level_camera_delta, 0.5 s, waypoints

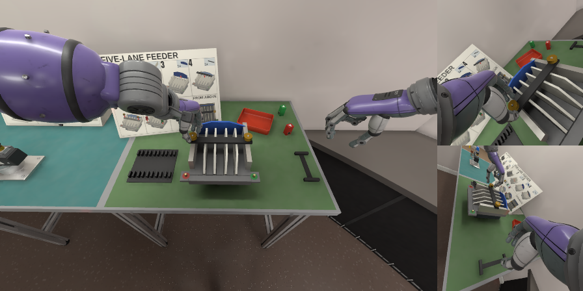R 312 306 284, 0 100 0, -76 0 66, 35, tips 15 21 125, 24 72 125, 6 72 125, -10 40 66. L -77 347 339, 0 100 -1, -36 -1 -93, 29, tips 15 -25 124, 24 -69 126, 7 -69 125, -10 -40 66. Base. Head 0 50. Camera 504, 0 76 64, 100 0 0

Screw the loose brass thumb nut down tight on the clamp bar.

R500501500500500500501t500500500r500500500 L501505501501388500491t500495500i500506500m500505500r500500499
